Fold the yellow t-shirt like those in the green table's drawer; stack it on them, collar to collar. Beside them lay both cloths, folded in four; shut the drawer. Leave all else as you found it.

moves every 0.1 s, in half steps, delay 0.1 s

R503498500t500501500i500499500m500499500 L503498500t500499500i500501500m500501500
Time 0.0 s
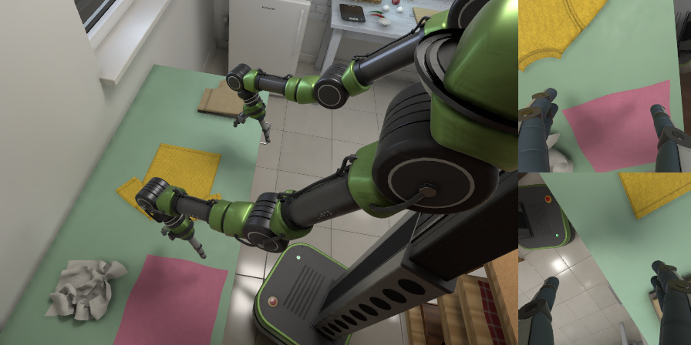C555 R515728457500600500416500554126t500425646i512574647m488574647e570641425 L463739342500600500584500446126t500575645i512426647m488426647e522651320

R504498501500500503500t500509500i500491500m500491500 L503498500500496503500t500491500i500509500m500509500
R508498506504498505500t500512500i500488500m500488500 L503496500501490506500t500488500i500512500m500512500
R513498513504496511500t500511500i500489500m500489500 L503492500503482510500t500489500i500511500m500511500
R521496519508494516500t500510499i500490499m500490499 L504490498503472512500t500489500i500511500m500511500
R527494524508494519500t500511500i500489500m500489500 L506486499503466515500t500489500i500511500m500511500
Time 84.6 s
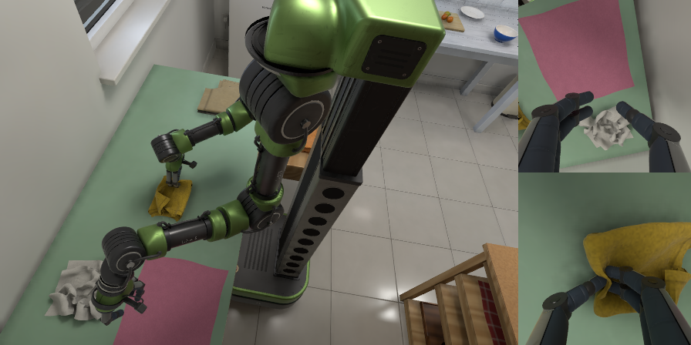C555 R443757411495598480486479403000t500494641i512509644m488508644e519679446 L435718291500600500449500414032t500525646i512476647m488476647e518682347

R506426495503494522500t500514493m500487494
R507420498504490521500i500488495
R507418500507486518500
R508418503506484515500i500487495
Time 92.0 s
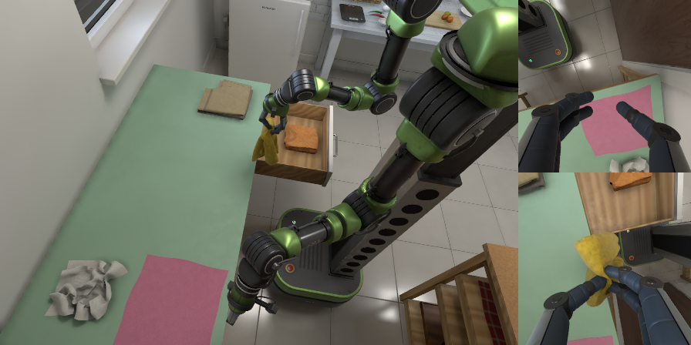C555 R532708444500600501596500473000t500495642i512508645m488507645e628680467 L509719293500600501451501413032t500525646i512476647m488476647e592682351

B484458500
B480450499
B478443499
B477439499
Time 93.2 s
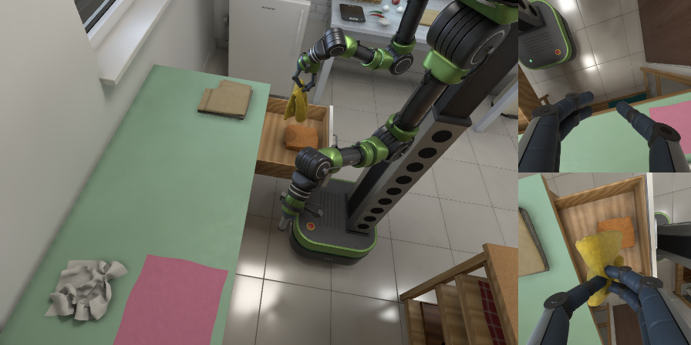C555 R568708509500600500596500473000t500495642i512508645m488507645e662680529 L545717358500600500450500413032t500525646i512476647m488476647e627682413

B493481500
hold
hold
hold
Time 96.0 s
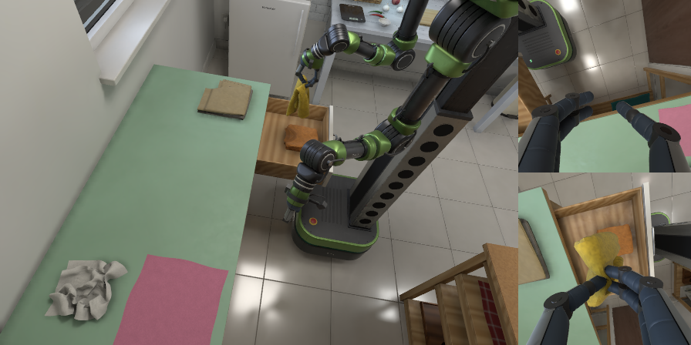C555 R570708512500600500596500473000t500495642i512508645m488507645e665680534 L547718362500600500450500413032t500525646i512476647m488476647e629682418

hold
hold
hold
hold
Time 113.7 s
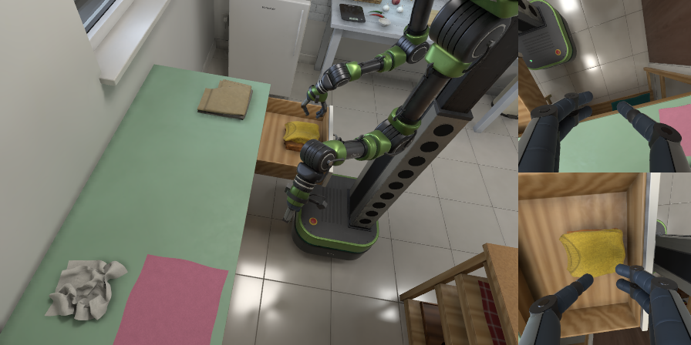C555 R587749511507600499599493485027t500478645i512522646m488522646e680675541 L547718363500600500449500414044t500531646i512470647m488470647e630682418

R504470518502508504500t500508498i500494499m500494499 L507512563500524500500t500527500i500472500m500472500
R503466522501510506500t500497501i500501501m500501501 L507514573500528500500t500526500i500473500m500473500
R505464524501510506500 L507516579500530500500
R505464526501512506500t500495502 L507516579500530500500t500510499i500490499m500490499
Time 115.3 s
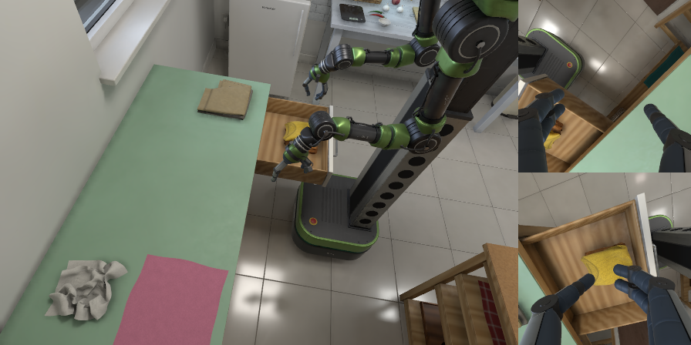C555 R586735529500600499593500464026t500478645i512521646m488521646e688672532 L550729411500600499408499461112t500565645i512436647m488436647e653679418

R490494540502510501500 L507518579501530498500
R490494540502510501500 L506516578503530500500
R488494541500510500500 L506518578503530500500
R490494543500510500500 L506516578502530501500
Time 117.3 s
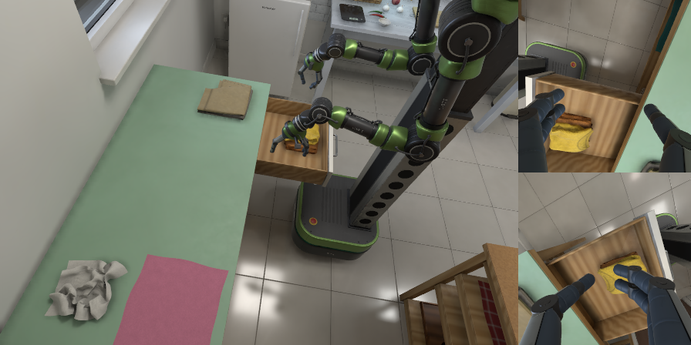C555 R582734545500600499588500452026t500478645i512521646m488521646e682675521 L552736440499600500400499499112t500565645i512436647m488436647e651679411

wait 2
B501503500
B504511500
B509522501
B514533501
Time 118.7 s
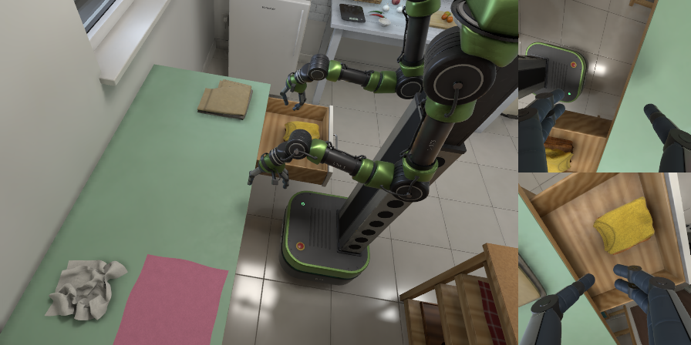C555 R555734500500600499588500453026t500478645i512521646m488521646e654675475 L527736395500600500400500498112t500565645i512436647m488436647e625679364

B519547502
B515538501
B511528501
B506517501
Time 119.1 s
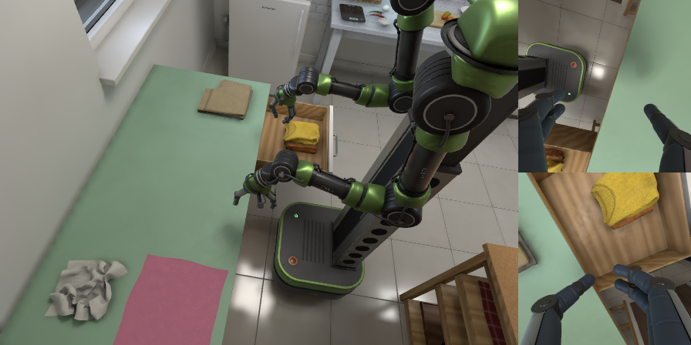C555 R544734482500600500589500454026t500478645i512521646m488521646e645675459 L517736377500600500400500497112t500565645i512436647m488436647e616679348

B503507500
B506507500
B513515500
B522526500
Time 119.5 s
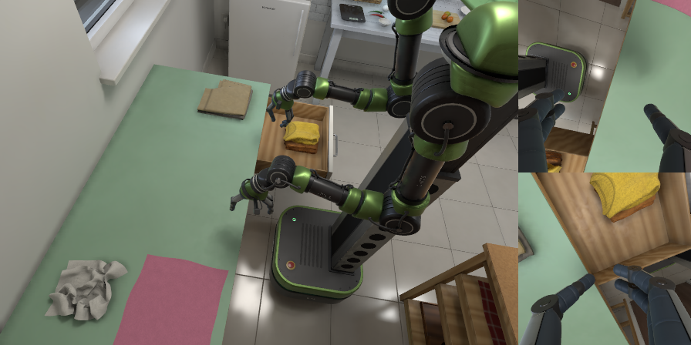C555 R543734479499600499589500454026t500478645i512521646m488521646e642675455 L515735374499600499400499497112t500565645i512436647m488436647e613679345

B529535499
B535543500
B539549500
B542552500
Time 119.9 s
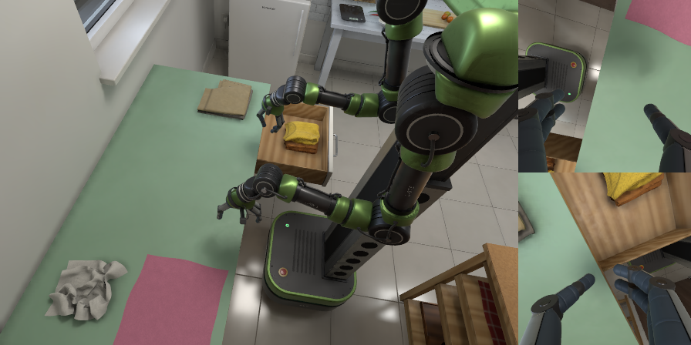C555 R528734465500600499589500454026t500478645i512521646m488521646e626675441 L500736360500600500400500497112t500565645i512436647m488436647e597679330

B543553499
B542552499
B540549500
B536545500
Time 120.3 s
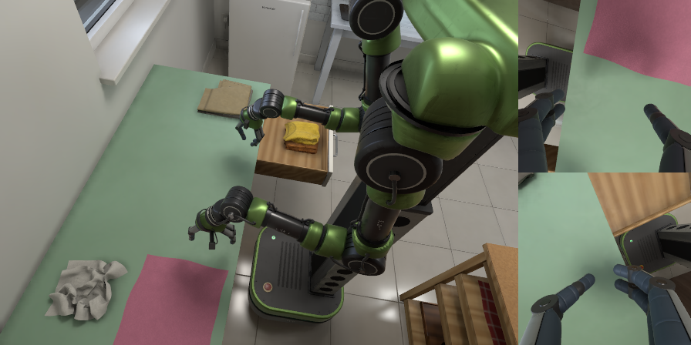C555 R507734446500600499589500454026t500478645i512521646m488521646e606675422 L480736341500600500400500497112t500565645i512436647m488436647e577679311

B532539500
B526532500
B519523500
B510513500
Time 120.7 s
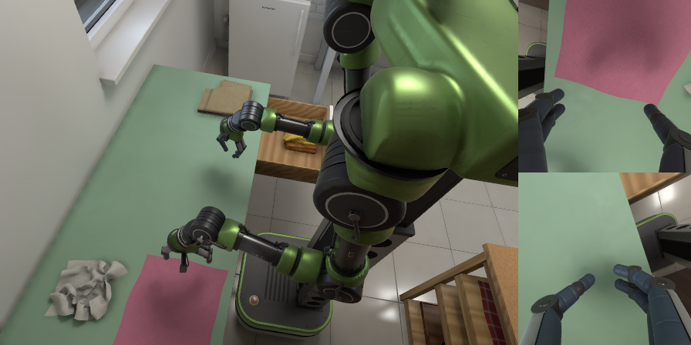C555 R492734432500600500589500454026t500478645i512521646m488521646e593675410 L465736327500600500400500497112t500565645i512436647m488436647e564679299

hold
hold
hold
hold
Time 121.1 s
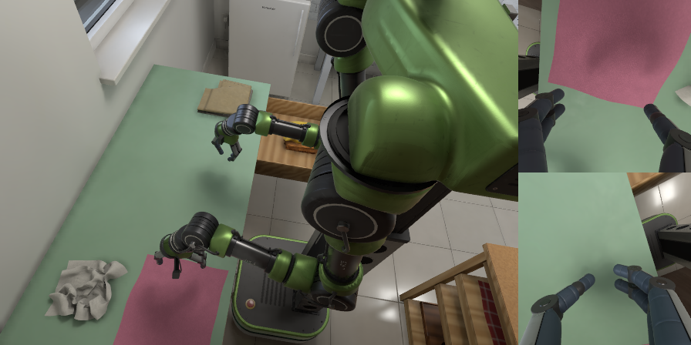C555 R492734431500600499589500454026t500478645i512521646m488521646e592675409 L464736326500600500400500497112t500565645i512436647m488436647e563679298

hold
hold
hold
hold
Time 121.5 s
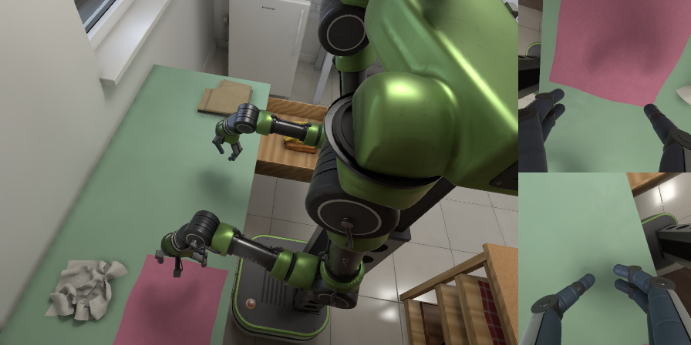C555 R491734431500600499589500454026t500478645i512521646m488521646e592675409 L464736326500600500400500497112t500565645i512436647m488436647e563679298

hold
L502508501
L500522500
L498540499
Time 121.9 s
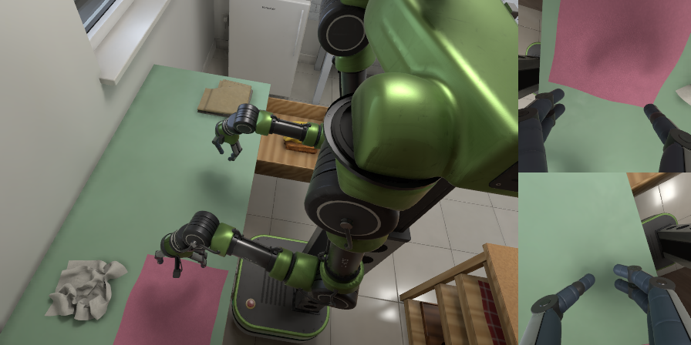C555 R491734431500600499589500454026t500478645i512521646m488521646e592675409 L464736326500600500400500497112t500565645i512436647m488436647e563679298

L498552499
L498560499501502498500
L497564500
L497564500
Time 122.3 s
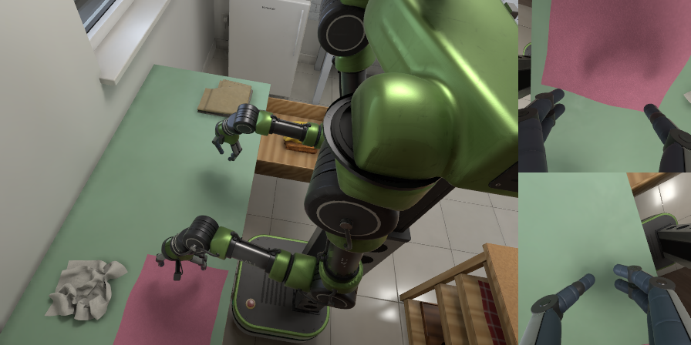C555 R491734431500600499589500454026t500478645i512521646m488521646e592675409 L463745326500600500400500498112t500565645i512436647m488436647e561679299

L500564500
L500560500
L501554498
L501544498
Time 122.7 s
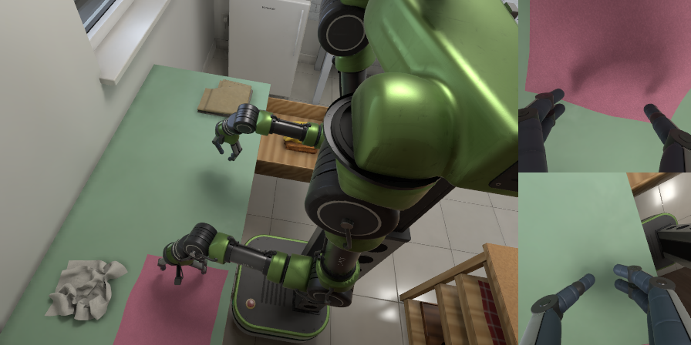C555 R491734431500600499589500454026t500478645i512521646m488521646e592675409 L463755326501600500400501498112t500565645i512436647m488436647e560680299

L501532498
L500518500
L500508500
hold
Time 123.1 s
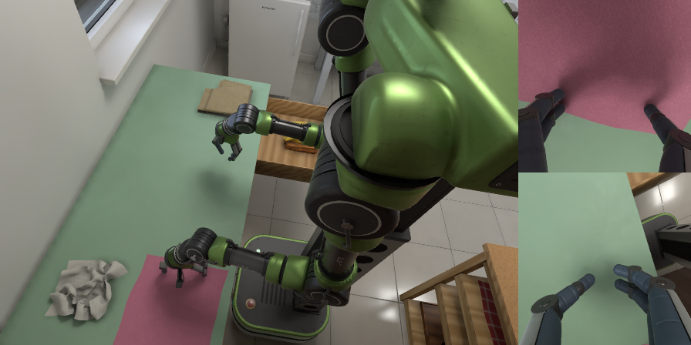C555 R491734431500600499589500454026t500478645i512521646m488521646e592675409 L463760326501600500400501498112t500565645i512436647m488436647e559680300

hold
hold
L502502501
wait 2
L502502501
L502502507t500500501
L505502516
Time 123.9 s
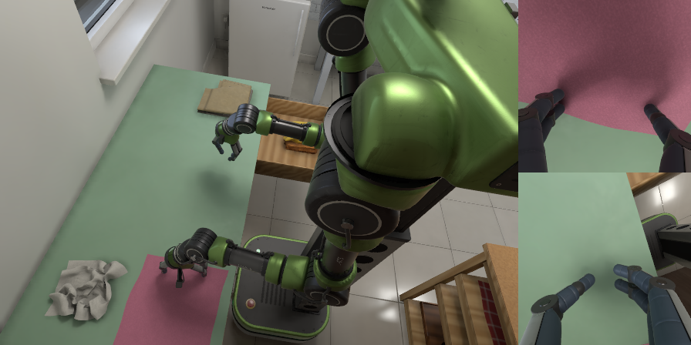C555 R491734431500600499589500454026t500478645i512521646m488521646e592675409 L463760326501600500400501498113t500565645i512436647m488436647e558680300

L507502530
L507502543t500499500
L508504552
L509504555
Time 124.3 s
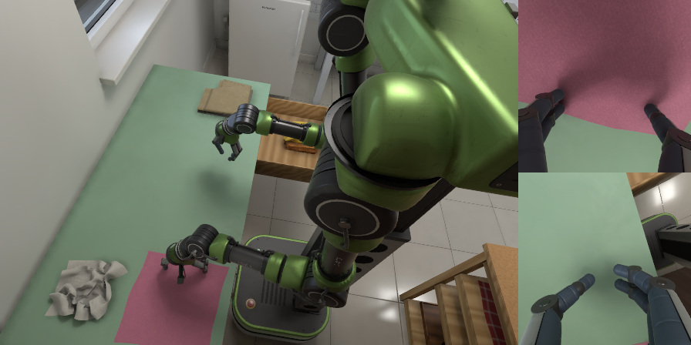C555 R491734431500600499589500454026t500478645i512521646m488521646e592675409 L463760331500600500400500498113t500566646i512436647m488436646e557680299

L509502555t500499500m500501500
L509502555
L509502555
L510502556
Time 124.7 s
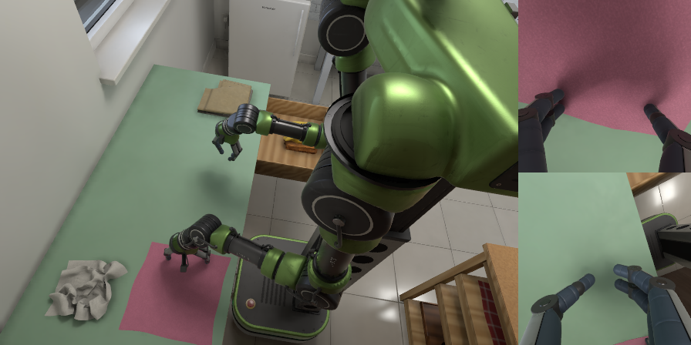C555 R491734431500600499589500454026t500478645i512521646m488521646e592675409 L464760339500600500400500498113t500565645i512436647m488436646e553681299

L510502556
L510502556m500501501
L509502555
L509502555
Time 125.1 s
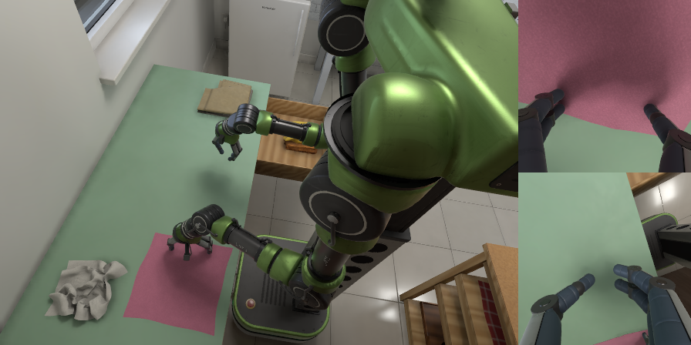C555 R491734431500600499589500454026t500478645i512521646m488521646e592675409 L466760348500600500400500498113t500565645i512436647m488436646e550681300

L509502555
L510502556
L510502553
L509502555
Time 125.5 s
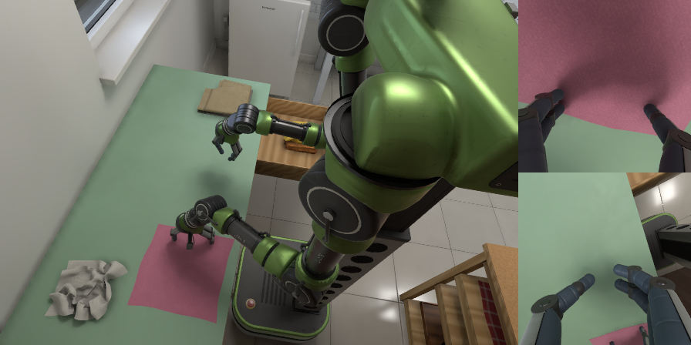C555 R491734431500600499589500454026t500478645i512521646m488521646e592675409 L467760357500600500400500498113t500565645i512436647m488435647e546681302

L509504555m500502500
L510504556
L510502556
L510502556
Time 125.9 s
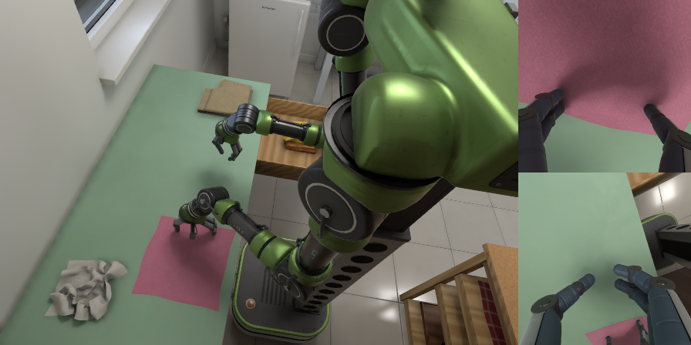C555 R491734431500600499589500454026t500478645i512521646m488521646e592675409 L468760365500600500400500498113t500565645i512436647m488436646e542682305

L509502555
L509502555
L509502555
L510502556
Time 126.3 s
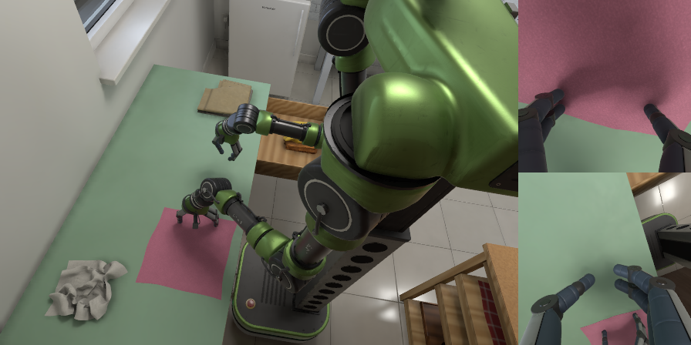C555 R491734431500600499589500454026t500478645i512521646m488521646e592675409 L469760374500600500400500498112t500565645i512436647m488436646e538681310

L509502555
L510502553
L509502555m500501501
L509502555
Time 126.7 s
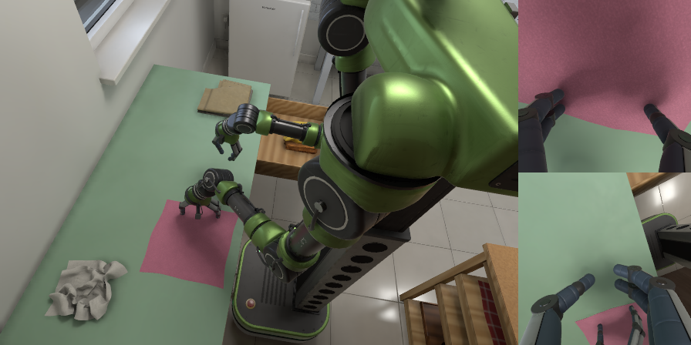C555 R491734431500600499589500454026t500478645i512521646m488521646e592675409 L470760382500600500400500498113t500565645i512436647m488436646e535681315

L509502555
L510502553
L509504550
L509502545
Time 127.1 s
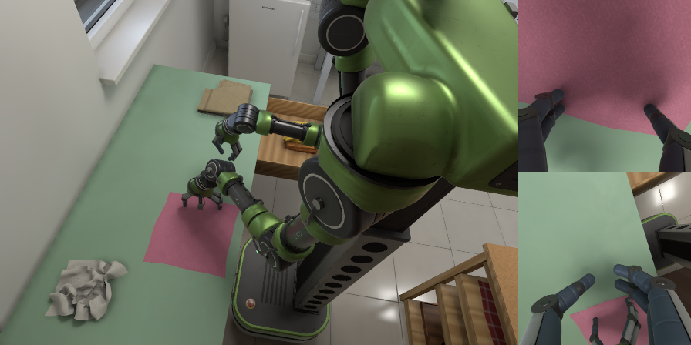C555 R491734431500600499589500454026t500478645i512521646m488521646e592675409 L471760391501600500400501498113t500565645i512436647m488435647e532680322

L508502536
L506502528
Lt500499500m500502500
hold
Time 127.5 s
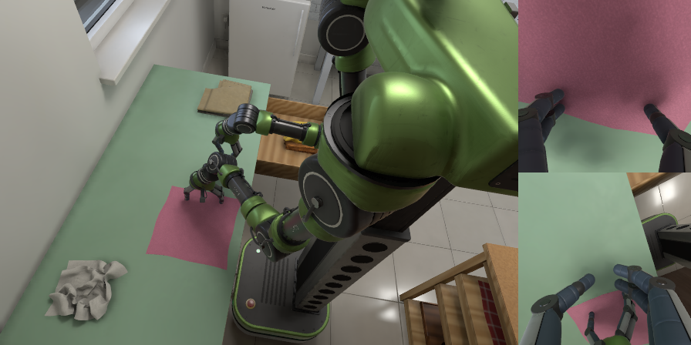C555 R491734431500600499589500454026t500478645i512521646m488521646e592675409 L472760397501600500400501498113t500565645i512436647m488436647e530679326

hold
Lt500499501
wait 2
R504502495500498500500 L502494497t500491500i500509500m500509500
R506504492500496500500 L505482494t500489500i500512500m500512500
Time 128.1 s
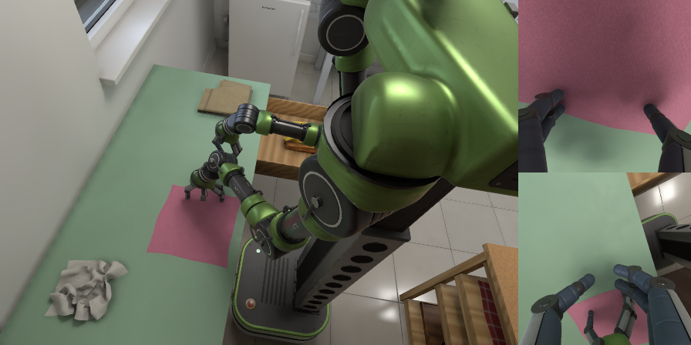C555 R491734431500600499589500454026t500478645i512521646m488521646e592675409 L472760397500600500400500498110t500564646i512437647m488438647e530679326

R509506485500492500500 L506468489t500489500i500512500m500512500
R513508480502490501500 L507454485t500489500i500512500m500512500
R514510475502488501500 L509454479500502500500t500489500i500512500m500512500
R515512474502488501500 L512462471t500489500i500512500m500512500
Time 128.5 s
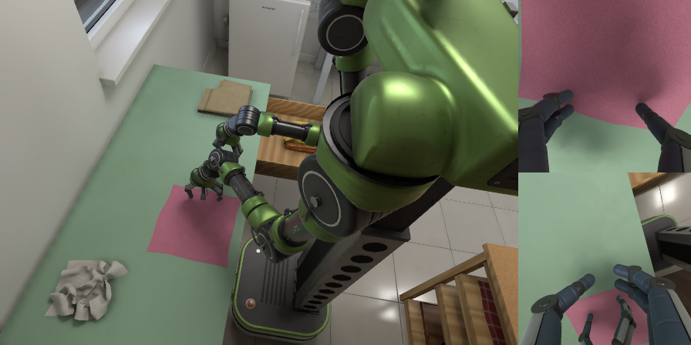C555 R493735429500600500591500458026t500478645i512521646m488521646e594674410 L473754395500600500400500499080t500549646i512452647m488453647e532680322

R514510473500490500500 L514474465t500489500i500512500m500512500
R512510471500492500500 L516482457500502500500t500489500i500512500m500512500
R513510470500492500500 L515486454500504500500t500489500i500512500m500512500
R514510468500492500500 L516488449t500488500i500512500m500512500
